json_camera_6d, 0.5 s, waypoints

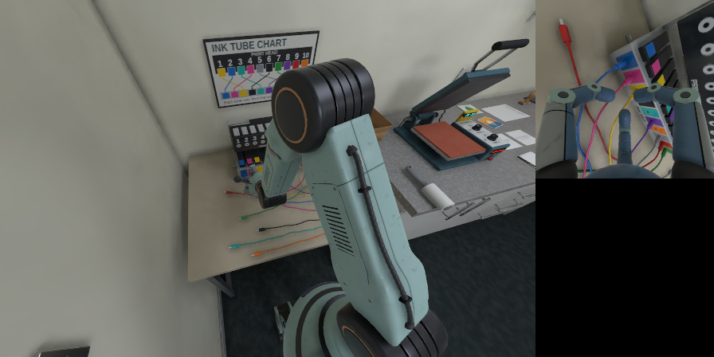R -59 2 794, -28 -19 94, 70 -71 7, 29, tips 0 -23 132, 19 11 132, -20 11 132. Base. Head -14 52. Camera 1556, 0 -62 -78
{"arm": {"position": [-0.059, 0.002, 0.794], "rotation": [-0.657, -0.676, -0.333, 0.699, -0.712, 0.066], "gripper": 0.029, "thumb": [0.000, -0.023, 0.132], "index": [0.019, 0.011, 0.132], "middle": [-0.020, 0.011, 0.132]}, "base": [0.000, 0.000, 0.000], "head": [-0.251, 0.899]}

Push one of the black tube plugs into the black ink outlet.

{"arm": {"position": [-0.042, 0.041, 0.764], "rotation": [-0.757, -0.474, -0.449, 0.416, -0.880, 0.228], "gripper": 0.029, "thumb": [0.000, -0.022, 0.132], "index": [0.019, 0.011, 0.132], "middle": [-0.020, 0.012, 0.132]}, "base": [0.000, 0.000, 0.000], "head": [-0.251, 0.899]}
